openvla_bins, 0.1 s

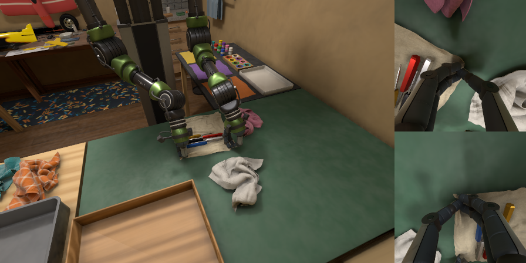R -58 96 740, 4 72 70, -31 -65 69, 0, tips 0 -3 146, 12 5 147, -12 6 147. L 149 58 767, 4 72 70, 62 53 -58, 0, tips 0 3 146, 12 -6 147, -12 -5 147. Base. Camera 600, -4 -71 -70

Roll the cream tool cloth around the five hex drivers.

128 128 128 128 128 128 0 128 128 128 128 128 128 128 128 128 128 128 128 128 128 128 0 128 128 128 128 128 128 128 128 128 128 128 128
